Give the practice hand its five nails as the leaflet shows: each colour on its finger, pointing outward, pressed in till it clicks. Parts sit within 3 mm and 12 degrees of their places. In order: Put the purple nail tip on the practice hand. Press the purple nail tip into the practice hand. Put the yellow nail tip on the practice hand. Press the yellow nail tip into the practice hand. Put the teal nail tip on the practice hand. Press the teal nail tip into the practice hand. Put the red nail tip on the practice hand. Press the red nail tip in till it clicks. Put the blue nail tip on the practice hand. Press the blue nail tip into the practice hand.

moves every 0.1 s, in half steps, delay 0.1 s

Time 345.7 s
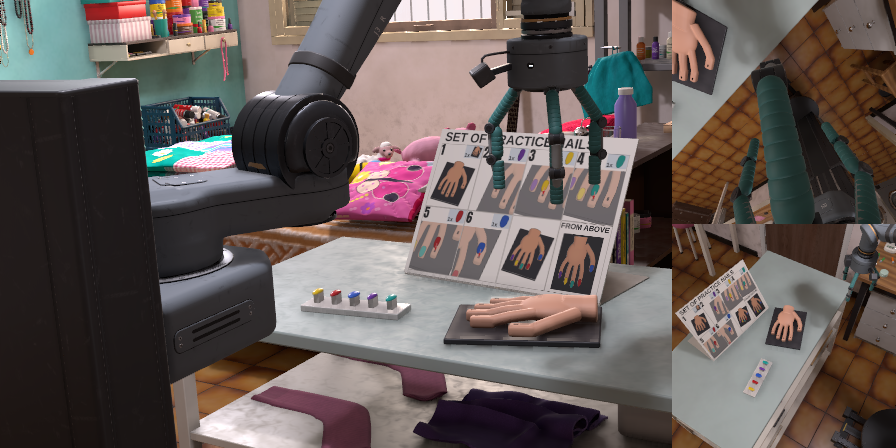C513 R563578585499600501582501443128e519489550

hold
B505500500
B517500500
B532500500
B546500500
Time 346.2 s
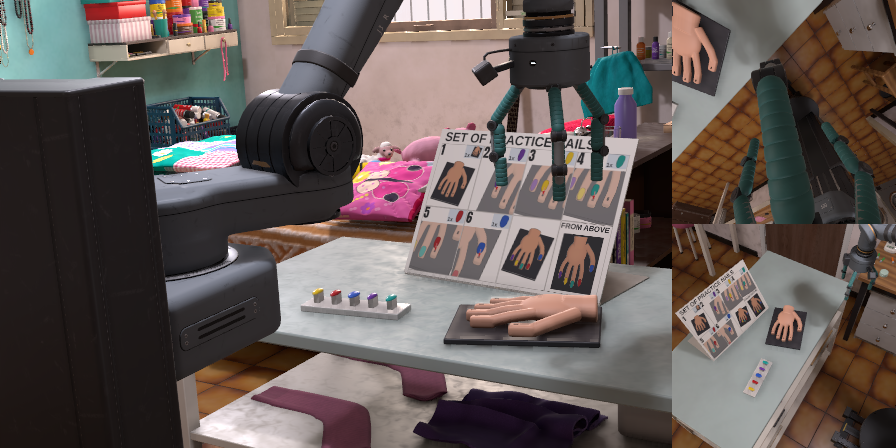C513 R566577588500600501582501443128e521489553

B553500500
B554500500
B549500499
B538500499
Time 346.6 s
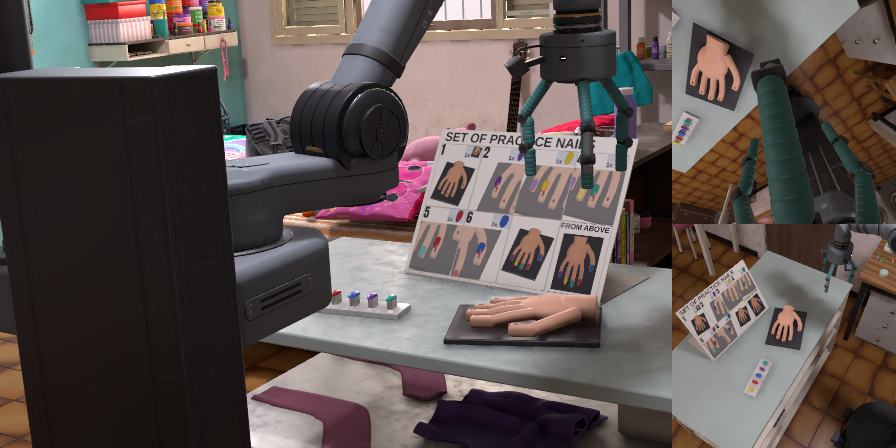C513 R579578608499600500582501443128e533489571

B523500500
hold
hold
hold
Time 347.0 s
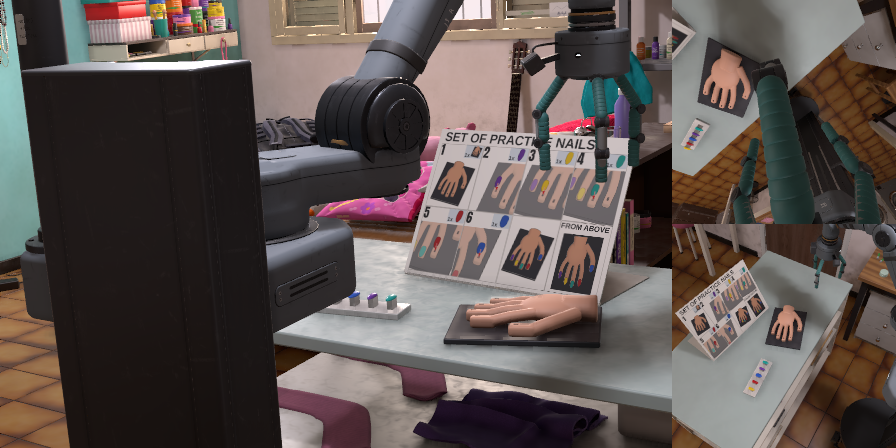C513 R585578615499600500582501443128e540490580

hold
hold
hold
hold
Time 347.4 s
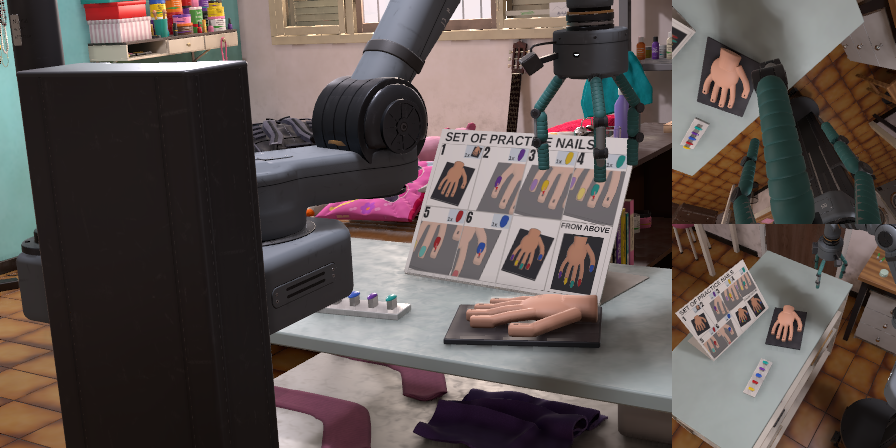C513 R584578614499600500582501443128e539489579

R492496505500496500460
R485496515500490500460
R468508532498480500460
R449522550496470502460
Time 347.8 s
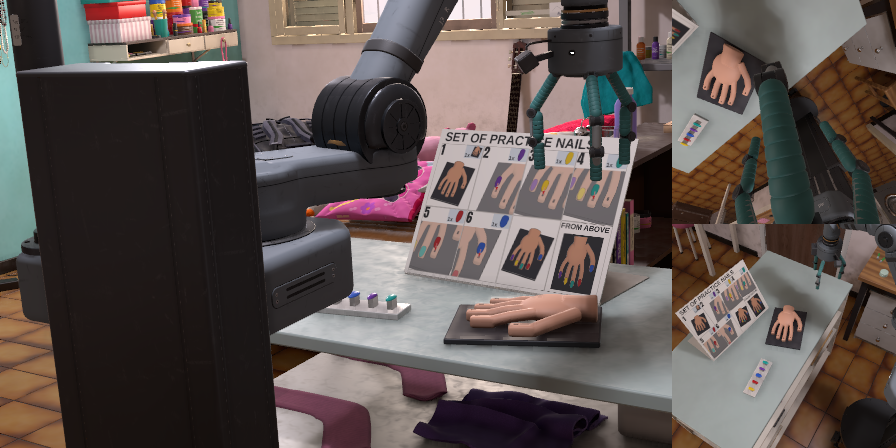C513 R582577616499600500585501447119e539489580

R433536567496460502460
R425544576496452502460
R418548580498450504460
R416552582498450504460
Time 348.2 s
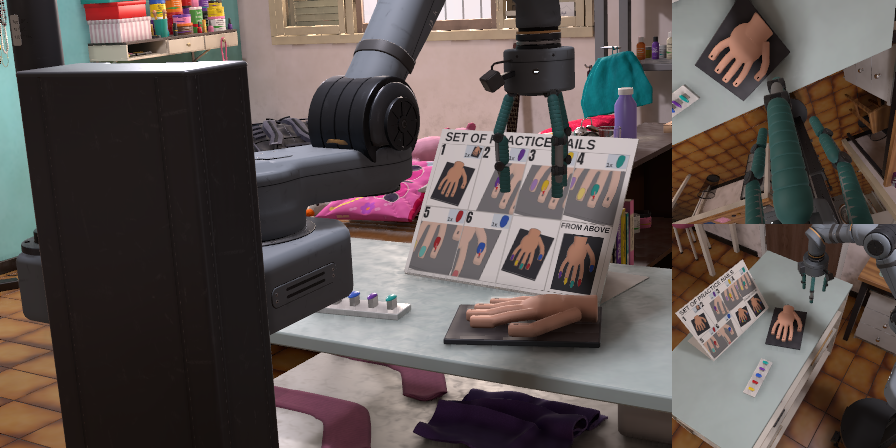C513 R567586631498600497597501477084e534491590

R418554582498448504460
R418556582498448504460
R418558580498450504460
R416560580498450506500
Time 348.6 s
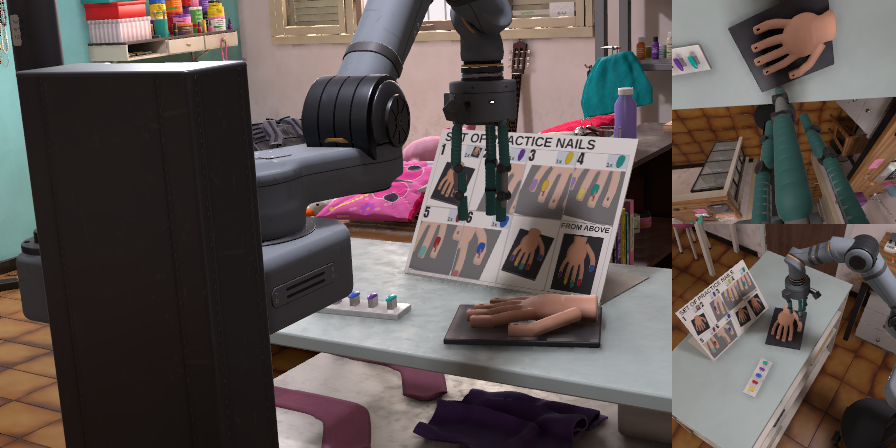C513 R549598649497600493599504516048e527497606

R418562582498450506500
R418564582500448506500
R418566582501448508500
R420566580501450508500
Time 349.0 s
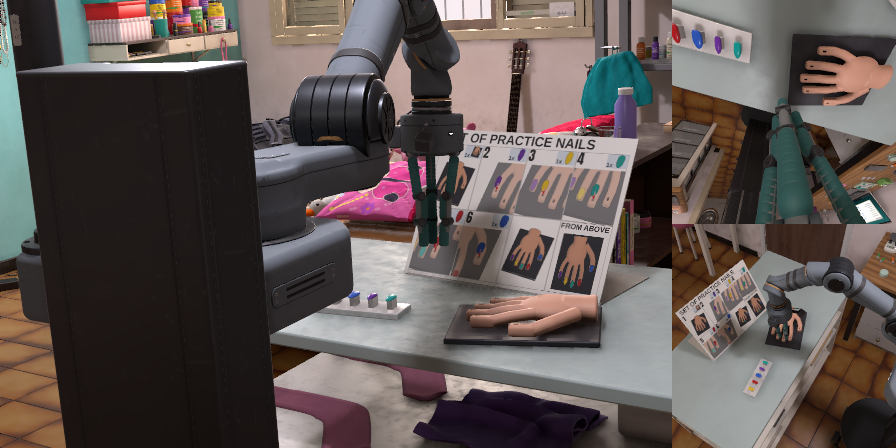C513 R530612667495599490584510553022e518510623

R422566580500452506500
R423566578502452506500
R433558567503458508500
R448548554502466506500
